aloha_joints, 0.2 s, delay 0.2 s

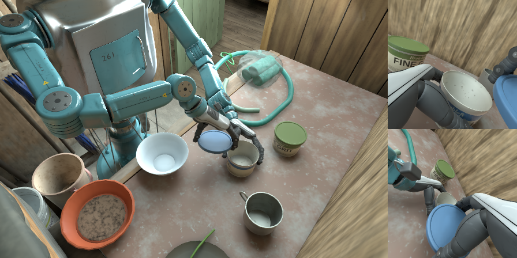R joints 87 16 -88 86 52 -64 42, 571 3 925, 4 -10 -99, 84 54 -2, 96, tips 14 -11 123, 22 110 122, 4 105 125. L joints 37 19 -46 77 -10 -23 121, 645 70 838, 47 -78 -42, -86 -52 0, 96, tips 15 12 123, 20 -106 124, 4 -103 126. Torso joints 293. Camera 854 -403 1546, -44 49 -75, 74 67 0
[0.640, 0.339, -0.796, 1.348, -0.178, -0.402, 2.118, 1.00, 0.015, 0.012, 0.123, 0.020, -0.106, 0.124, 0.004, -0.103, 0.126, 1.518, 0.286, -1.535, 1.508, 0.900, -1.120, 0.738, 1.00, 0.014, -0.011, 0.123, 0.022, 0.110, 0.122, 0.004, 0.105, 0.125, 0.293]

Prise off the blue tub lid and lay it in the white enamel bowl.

[0.614, 0.447, -0.799, 1.492, -0.111, -0.453, 2.108, 1.00, 0.015, 0.027, 0.114, 0.021, -0.121, 0.114, 0.005, -0.121, 0.116, 1.507, 0.416, -1.601, 1.909, 0.703, -1.426, 1.072, 0.92, 0.014, 0.022, 0.126, 0.019, 0.091, 0.127, 0.006, 0.091, 0.127, 0.293]
